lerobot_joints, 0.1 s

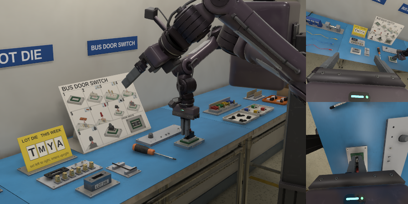R joints 75 37 -108 108 -68 -19 -96, 368 -127 962, 0 0 -100, 97 -24 0, 8. L joints 113 147 -67 132 -83 34 -99, 255 463 1328, 73 -23 -64, -16 -97 16, 110. Torso joints 919. Base. Camera -199 1287 1510, 44 -86 -26, -89 -46 0
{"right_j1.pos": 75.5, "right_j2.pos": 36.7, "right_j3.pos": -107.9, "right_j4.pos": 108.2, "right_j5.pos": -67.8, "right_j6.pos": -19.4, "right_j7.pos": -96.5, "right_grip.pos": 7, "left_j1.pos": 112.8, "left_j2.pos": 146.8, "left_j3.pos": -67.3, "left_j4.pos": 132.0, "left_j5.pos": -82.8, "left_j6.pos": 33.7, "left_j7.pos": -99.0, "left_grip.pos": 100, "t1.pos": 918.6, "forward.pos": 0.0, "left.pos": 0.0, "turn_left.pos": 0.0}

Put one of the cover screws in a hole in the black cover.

{"right_j1.pos": 75.3, "right_j2.pos": 37.0, "right_j3.pos": -108.1, "right_j4.pos": 108.3, "right_j5.pos": -67.4, "right_j6.pos": -19.8, "right_j7.pos": -97.0, "right_grip.pos": 0, "left_j1.pos": 112.8, "left_j2.pos": 146.8, "left_j3.pos": -67.3, "left_j4.pos": 132.0, "left_j5.pos": -82.8, "left_j6.pos": 33.7, "left_j7.pos": -99.0, "left_grip.pos": 100, "t1.pos": 918.6, "forward.pos": -0.1, "left.pos": 0.0, "turn_left.pos": 0.0}
